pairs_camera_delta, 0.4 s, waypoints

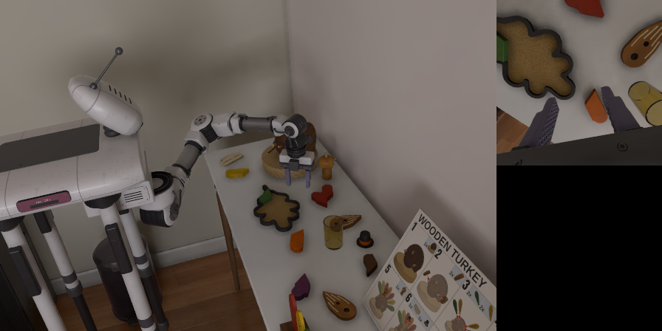R 175 61 1721, 11 84 53, 93 10 -35, 57. Base. Camera 1144, -12 -84 -52

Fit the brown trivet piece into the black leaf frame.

position x=+92 y=+56 z=-105 rotation rx=-1.3 ry=-10.0 rz=-6.7
